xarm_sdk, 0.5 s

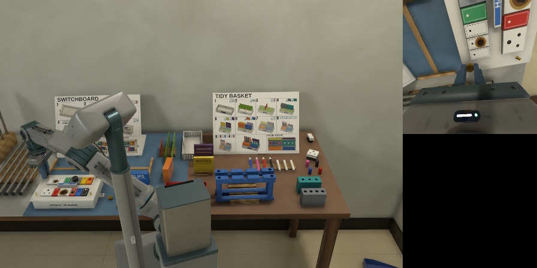R 527 457 70, 1 0 -100, -91 42 -1, 18. Base. Camera -884 161 1064, 81 -24 -54, -30 -95 -2
arm.set_servo_cartesian([526.6, 456.8, 70.5, -179.6, 0.0, -114.6])
arm.set_gripper_position(135)
base.move(0.0, 0.0, 0.0)

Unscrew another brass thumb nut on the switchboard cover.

arm.set_servo_cartesian([526.7, 457.0, 70.2, -180.1, -0.2, -43.6])
arm.set_gripper_position(4)
